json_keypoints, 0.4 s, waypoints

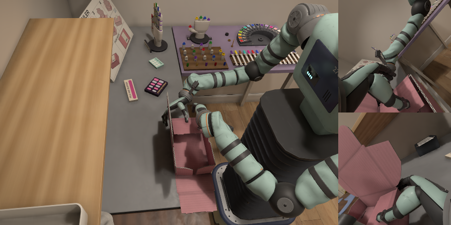R 492 -99 61, -1 98 -22, 99 -3 -16, 70, tips 17 -2 105, 18 81 105, 4 81 105. L 411 -86 88, 6 -23 -97, -4 97 -24, 62, tips 12 -2 105, 17 -77 105, 3 -77 105. Base. Camera 625 476 837, -11 -62 -77, -99 11 5
{"right": {"points": [492.7, -215.7, 87.3, 447.8, -97.3, 68.3, 536.1, -99.9, 54.0], "thumb": [16.7, -1.5, 104.6], "index": [17.8, 80.5, 105.4], "middle": [3.6, 80.7, 105.1]}, "left": {"points": [403.9, -57.5, 204.9, 409.8, -45.9, 78.8, 412.8, -125.4, 98.2], "thumb": [12.5, -2.4, 104.7], "index": [17.3, -77.1, 105.3], "middle": [3.2, -76.6, 105.1]}, "base": [0.0, 0.0, 0.000]}

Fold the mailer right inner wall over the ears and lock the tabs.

{"right": {"points": [494.0, -215.2, 85.6, 449.8, -96.9, 67.3, 535.0, -99.5, 50.8], "thumb": [6.9, 1.9, 104.6], "index": [17.8, 80.8, 105.4], "middle": [3.6, 80.8, 105.1]}, "left": {"points": [404.0, -64.7, 175.2, 410.4, -57.0, 52.0, 412.5, -115.3, 62.7], "thumb": [13.8, -21.6, 103.2], "index": [17.3, -64.5, 104.8], "middle": [3.2, -68.7, 104.6]}}
